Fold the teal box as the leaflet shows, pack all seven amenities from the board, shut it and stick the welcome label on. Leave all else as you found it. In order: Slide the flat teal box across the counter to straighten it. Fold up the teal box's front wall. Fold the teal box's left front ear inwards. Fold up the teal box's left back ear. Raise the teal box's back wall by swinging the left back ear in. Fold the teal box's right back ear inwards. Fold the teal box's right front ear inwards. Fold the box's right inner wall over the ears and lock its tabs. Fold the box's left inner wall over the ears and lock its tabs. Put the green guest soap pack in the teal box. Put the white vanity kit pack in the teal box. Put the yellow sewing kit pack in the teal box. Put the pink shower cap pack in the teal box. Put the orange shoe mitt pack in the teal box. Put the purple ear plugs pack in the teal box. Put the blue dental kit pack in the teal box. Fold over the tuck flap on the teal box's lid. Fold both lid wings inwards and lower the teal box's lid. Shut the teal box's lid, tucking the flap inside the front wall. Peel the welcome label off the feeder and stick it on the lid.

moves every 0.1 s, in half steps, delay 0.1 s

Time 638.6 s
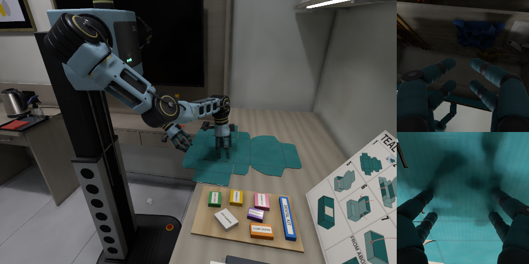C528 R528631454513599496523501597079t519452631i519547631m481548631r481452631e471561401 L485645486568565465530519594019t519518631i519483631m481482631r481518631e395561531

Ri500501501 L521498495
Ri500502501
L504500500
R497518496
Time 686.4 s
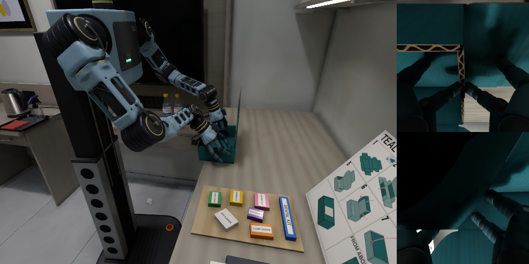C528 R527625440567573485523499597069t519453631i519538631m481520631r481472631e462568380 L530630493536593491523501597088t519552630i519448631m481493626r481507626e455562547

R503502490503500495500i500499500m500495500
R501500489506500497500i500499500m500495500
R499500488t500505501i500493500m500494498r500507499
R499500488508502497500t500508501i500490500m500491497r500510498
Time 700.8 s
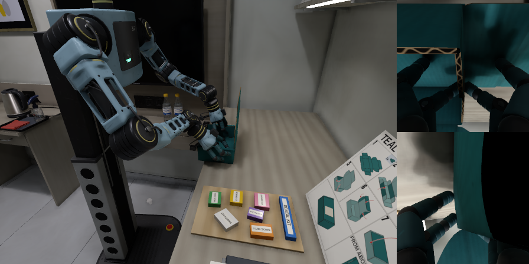C528 R526624437572569504509485598011t519481628i519509625m481506628r481486628e459566367 L530630493536593491523500597088t519551630i519447631m481493626r481507626e455562547

R499498493511488497500m500476484r500523488
R499498493507492499500
Rm500475483
hold
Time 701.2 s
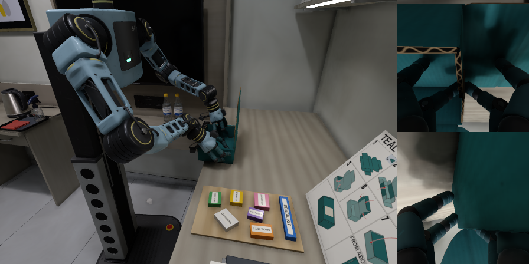C528 R526624436572568512503479598012t519481628i519509625m481507629r481487627e458565363 L530630493536593491523500597088t519551630i519447631m481493626r481507626e455562547

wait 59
R500498496498500499500
R502498496493510501500
R503500499487522502500
R504502500484530505500
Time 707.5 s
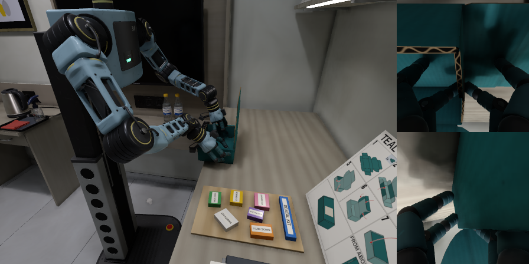C528 R526624436572568511504480598012t519481628i519509625m481507629r481487627e458565363 L530630493536593491523500597088t519551630i519446631m481493626r481507626e455562547

R504502500481532506500e516512560
R505502498487524504500i500494497
hold
Ri500495498
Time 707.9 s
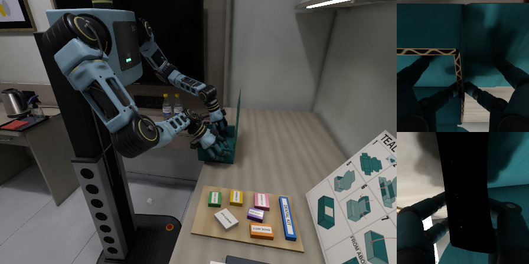C528 R526625437571570492520490597009t519481628i519506624m481507628r481487628e460567372 L530630493536593491523500597088t519550630i519446631m481493626r481507626e455562547

hold
hold
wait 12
R499504497496502500500t500498501i500499500m500479487r500519490
R496506498490502502500t500494502i500505502m500484491r500514494
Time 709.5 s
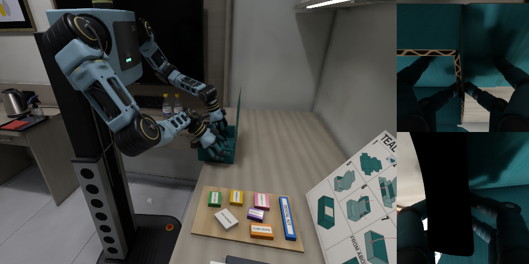C528 R526625437570570490522491597009t519481628i519506624m481507628r481487628e460567373 L530630493536593491523500597088t519550630i519446631m481493626r481507626e455562547

R493508501487502500500t500491502i500508503m500487493r500510496
R489510503487500500500t500491502i500510504m500490495r500507497
R487512504490500497500t500492501i500510503m500492496r500505498
R484514505495500497500t500494501i500508502m500493497r500504498
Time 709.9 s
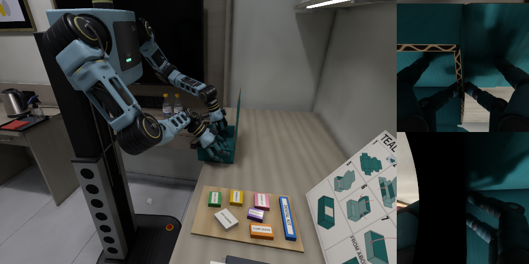C528 R526625437571569485523498597026t519471630i519514627m481507628r481486628e461568376 L530630493536593491523500597088t519551630i519446631m481493626r481507626e455562547

R482514504498500495500t500496500i500506501m500494497r500502499
R484514505499500493500t500497500i500505501m500495498r500502499
R487516504499500493500t500498500r500502499
R492518503498500495500t500498500m500496498r500501499
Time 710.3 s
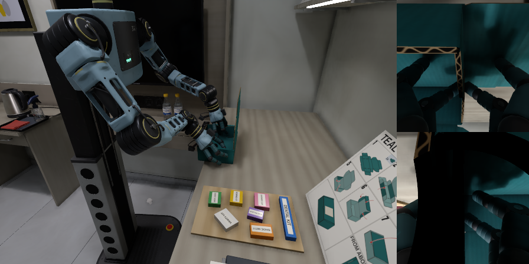C528 R524627437573566483523500597039t519466631i519521629m481508628r481485628e460569377 L530630493536593491523500597088t519551630i519447631m481493626r481507626e455562547

R492522503498500495500t500507499i500493499m500487497r500510498
R495526502497500492500i500493499m500488497
Ri500494499
Rt500502500
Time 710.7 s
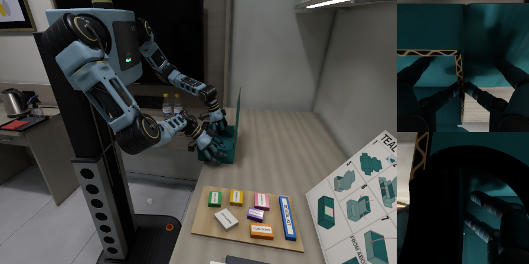C528 R523628437573566483523500597029t519472630i519517629m481506629r481485629e459569378 L530630493536593491523500597088t519551630i519447631m481493626r481507626e455562547

hold
hold
Rm500490496
R496522500498500487500r500510497
Ri500501500
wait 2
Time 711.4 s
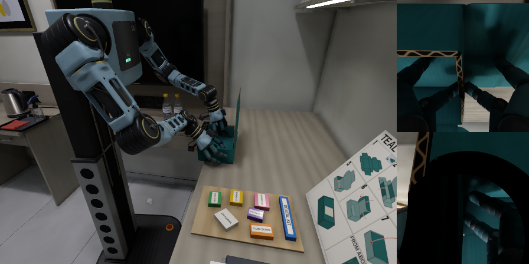C528 R523628438572567483523499597027t519472630i519516628m481505630r481485630e460569378 L530630493536593491523500597088t519551630i519447631m481493626r481507626e455562547

Rr500510497
L498520504t500492501i500506500m500489505r500510505
R496520498t500499500i500504501m500499499r500503499 L498516504t500486501i500512500
R496518498t500496501i500511503m500515502r500492501 L498510504
R496516498t500495501i500515502m500526501r500484501 L499506502i500514500
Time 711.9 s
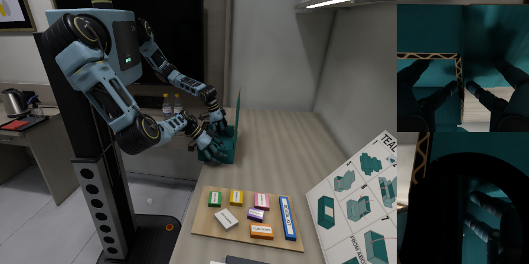C528 R523628438572568483523499597030t519472630i519518629m481506630r481484630e460569378 L530630493536593492523500597086t518549630i519447630m481486630r481514630e455562547

R496514498i500513502m500526501r500482501 L499502502t500487501i500514501
R496510498497500489500m500517500r500488501 L500500500t500488500i500514500
R496504498497500492500i500505500r500494500 L500500500t500488500i500513500
R496498498499500497500i500505500 Lt500496499i500508500m500494499r500506499
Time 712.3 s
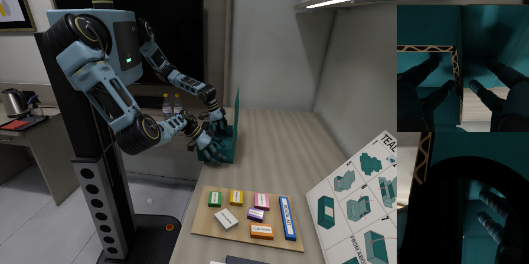C528 R523628438571568483523500597046t519468631i519530631m481531631r481468631e459569378 L530629493537593492523500597058t518537631i519462631m481483631r481517631e454562548

R496490498502500501500 Lt500489498i500519497m500506496r500494496
R496484498502500505500 Lt500496500i500503500m500488500r500513500
R498480499503500508500i500500501 Lr500512501
R498484499i500499500 Lt500502501
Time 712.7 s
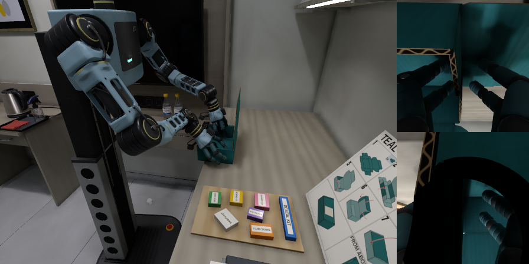C528 R523626437569570484523500597050t519468631i519534631m481533631r481467631e459569377 L530629494536593491523500597038t518528630i519474630m481479629r481521630e454562548

Lm500494501
hold
R498500499500500500500
hold
Lt500501500
hold
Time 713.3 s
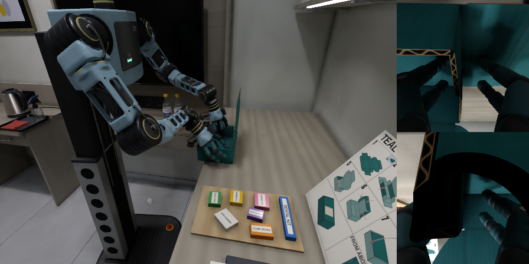C528 R523625438567572484523500597049t519468631i519533631m481533631r481467631e460568376 L530629494536593491523500597044t518531631i519470631m481470631r481530631e454562548

hold
R496500498 L496498498
Lt501501500
hold
R496500498 L496500498
Lt500499500
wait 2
R494474499
R491446500
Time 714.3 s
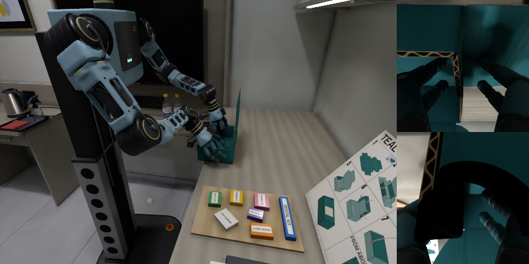C528 R522625437567572484523500597049t519468631i519533631m481533631r481467631e460568376 L530629493536593491523500597044t519530631i519470631m481470631r481530631e454562548

R488426501502500501500e515488485 L498496499
R490428502502500505500 L498488499
R495442506503500515500 L497462501
R499458511505502525500 L496434500
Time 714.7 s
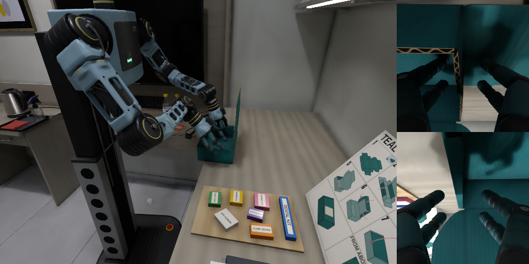C528 R521614438566573485523499597049t519468631i519533631m481533631r481467631e461567373 L530628493536593491523500597044t519530631i519470631m481470631r481530631e454562548

R502472517507502533500 L495412502
R504478522509502539500 L493404505
R508488531510500541500 L491418522499500497500
R514498543509500543500 L487440543497500494500
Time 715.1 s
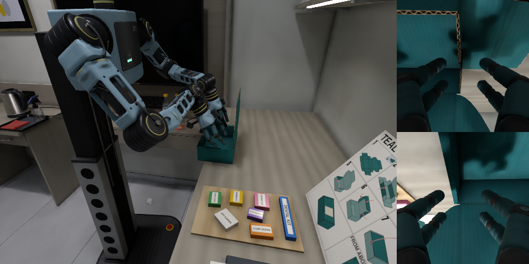C528 R521609441551585488524500597049t519468631i519533631m481533631r481467631e464565376 L529614494537593491523500597044t519530631i519470631m481470631r481530631e455558552

R520508558511500544500 L481468571495500488500
R522514566511500544500 L474490588494500486500
R518524561510500537500 L465512597495500484500
R515536549508500529500 L455532594494502486500
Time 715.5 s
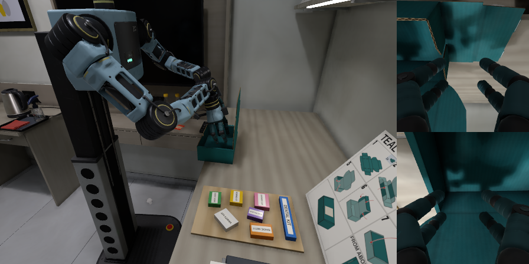C528 R524611451527596493524500597049t519468631i519533631m481533631r481467631e470563387 L526609506543590489522502597044t519530631i519470631m481470631r481530631e449548563

R508550529505500516500 L445554588494502486500
R503560511 L437570582496502487500
R498568499 L430582578496502487500
R497568496 L432584573497502489500
